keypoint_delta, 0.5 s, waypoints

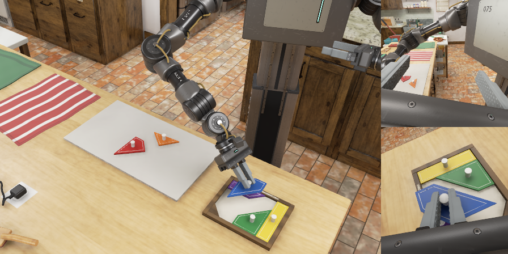R 209 920 851, 52 66 -55, -72 0 -69, 14. L 444 571 1083, -82 7 56, 56 25 79, 110. Camera 1006, 2 64 77, 100 -3 0

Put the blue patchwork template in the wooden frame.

R536535474487499488507499508 L499500500
